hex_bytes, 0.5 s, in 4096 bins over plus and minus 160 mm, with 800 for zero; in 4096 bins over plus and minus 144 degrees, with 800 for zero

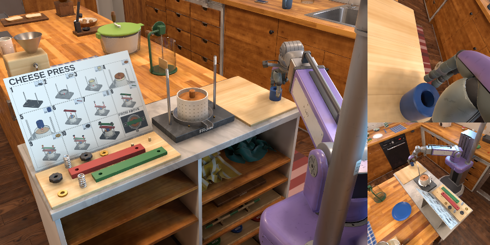R 353 644 1347, 0 100 0, 3 0 100, 62, tips 15 9 122, 24 86 123, 7 86 123, -9 31 78, -18 33 70. Camera 698, -2 50 86, 100 3 0

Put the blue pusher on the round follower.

8048048358008008006FA7FF84C8008017CD8008007BE800800800800800800800
